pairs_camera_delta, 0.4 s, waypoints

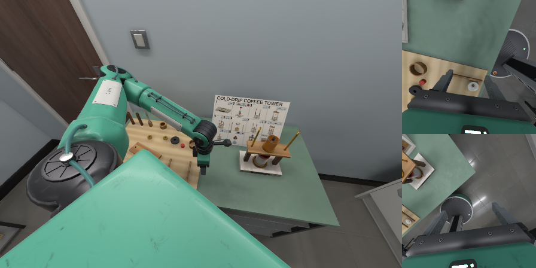R 513 161 290, 0 66 76, 78 47 -41, 110. L 14 136 631, 1 66 75, -7 75 -66, 77. Base. Head 38 49. Camera 1474, 0 -66 -76

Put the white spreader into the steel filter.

R: position x=+0 y=+0 z=+0 rotation rx=+0.0 ry=+0.1 rz=+0.0 | L: position x=-126 y=+91 z=+51 rotation rx=-0.1 ry=+2.4 rz=+2.6 | base forward=+0 left=+0 turn_left=+0.0
